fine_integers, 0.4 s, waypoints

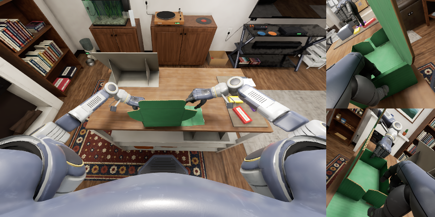R 413 -160 945, -5 36 -93, 9 93 36, 40, tips 15 9 124, 15 84 125, 6 44 74, -10 40 66, -22 39 60. L 401 120 872, -16 -22 -96, -3 98 -22, 0, tips 17 -37 123, 17 -55 124, 6 -46 62, -10 -43 56, -21 -41 51. Base. Head 0 60. Camera 70 -1 1484, 52 0 -86, 0 -100 0
41285,-16017,94550,-1221,-30202,-5614,3971,1530,921,12408,1504,8420,12520,630,4363,7418,-958,4040,6572,-2168,3858,6003,40110,12040,87215,193,-29589,3275,0,1684,-3667,12283,1742,-5534,12406,620,-4562,6221,-972,-4262,5593,-2143,-4132,5096,0,0,0,10,10473

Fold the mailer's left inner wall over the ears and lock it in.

43200,-23240,91132,-2259,-30708,-7836,3933,1500,911,12409,1468,8383,12497,633,4375,7356,-960,4046,6561,-2142,3863,6030,40210,12115,86571,262,-29456,3192,0,1857,-5882,11300,2077,-3467,11369,616,-4471,6348,-970,-4187,5665,-2103,-4124,5145,-3,3,4,38,10459
